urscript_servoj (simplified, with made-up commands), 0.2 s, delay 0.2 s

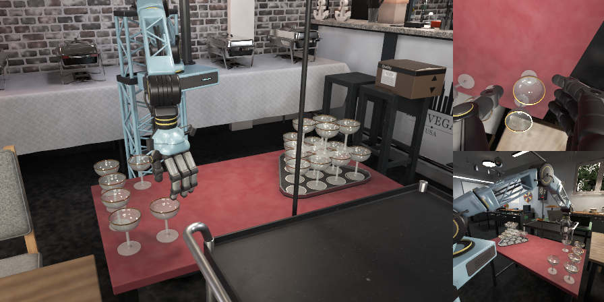R joints 39 59 11 64 -11 58 -29, 779 -474 174, 0 -1 -100, 100 3 0, 102, tips 0 -63 176, 30 54 178, 0 63 178, -30 55 178. Torso joints 551. Base. Camera 1633 -997 689, -70 61 -39, 66 75 -1
servoj([0.6742, 1.0319, 0.1849, 1.1152, -0.1954, 1.0103, -0.5061])
rq_move(84)
set_thumb([0.000, -0.063, 0.176])
set_index([0.030, 0.054, 0.178])
set_middle([0.000, 0.063, 0.178])
set_ring([-0.030, 0.055, 0.178])
set_torso([0.551])
set_base([0.000, 0.000, 0.0000])

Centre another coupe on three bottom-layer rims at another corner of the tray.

servoj([0.7104, 1.0824, 0.2180, 1.0503, -0.2315, 1.0268, -0.6895])
set_thumb([0.000, -0.062, 0.175])
set_index([0.030, 0.055, 0.178])
set_ring([-0.030, 0.055, 0.179])
